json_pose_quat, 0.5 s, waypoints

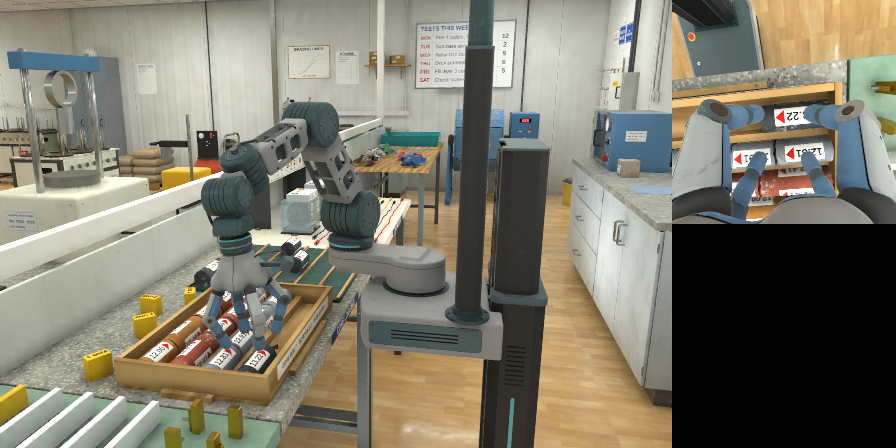R 333 363 92, -12 0 -99, 78 62 -9, 75, tips 0 -47 157, 47 0 157, 0 47 157, -47 0 157. Base. Camera -46 1262 537, 22 -94 -24, -97 -23 -1
{"arm": {"position": [0.333, 0.363, 0.092], "rotation": [0.055, -0.437, -0.898, 0.026], "gripper": 0.075, "thumb": [0.000, -0.047, 0.157], "index": [0.047, 0.000, 0.157], "middle": [0.000, 0.047, 0.157], "ring": [-0.047, 0.000, 0.157]}, "base": [0.000, 0.000, 0.000]}

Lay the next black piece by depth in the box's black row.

{"arm": {"position": [0.354, 0.246, 0.111], "rotation": [0.036, -0.668, -0.742, 0.031], "gripper": 0.079, "thumb": [0.000, -0.049, 0.158], "index": [0.049, 0.000, 0.158], "middle": [0.000, 0.049, 0.158], "ring": [-0.049, 0.000, 0.157]}}
